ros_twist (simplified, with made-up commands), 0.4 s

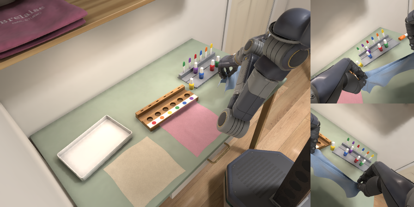R 371 -80 173, 1 9 -100, 99 11 2, 0, tips 15 37 124, 21 50 125, 2 46 125, -12 46 122, -28 49 109. L 351 111 173, 3 -9 -100, -99 -11 -2, 0, tips 14 -41 122, 23 -49 125, 5 -52 126, -12 -47 122, -28 -49 109. Base. Camera -220 864 895, 62 -36 -70, -57 -82 -8

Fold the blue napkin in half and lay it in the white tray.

right_twist: {linear: {x: 0.000, y: 0.000, z: 0.000}, angular: {x: 0.00, y: 0.00, z: 0.00}}
right_gripper: {position: 0.000}
right_thumb: {thumb_x: 0.000, thumb_y: 0.000, thumb_z: 0.000}
right_index: {index_x: 0.000, index_y: 0.000, index_z: 0.000}
right_middle: {middle_x: 0.000, middle_y: 0.000, middle_z: 0.000}
right_ring: {ring_x: 0.000, ring_y: 0.000, ring_z: 0.000}
right_little: {little_x: 0.000, little_y: 0.000, little_z: 0.000}
left_twist: {linear: {x: 0.000, y: 0.000, z: 0.000}, angular: {x: 0.00, y: 0.00, z: 0.00}}
left_gripper: {position: 0.000}
left_thumb: {thumb_x: 0.000, thumb_y: 0.000, thumb_z: 0.000}
left_index: {index_x: 0.000, index_y: 0.000, index_z: 0.000}
left_middle: {middle_x: 0.000, middle_y: 0.000, middle_z: 0.000}
left_ring: {ring_x: 0.000, ring_y: 0.000, ring_z: 0.000}
left_little: {little_x: 0.000, little_y: 0.000, little_z: 0.000}
cmd_vel: {linear: {x: 0.000, y: 0.000}, angular: {z: 0.000}}
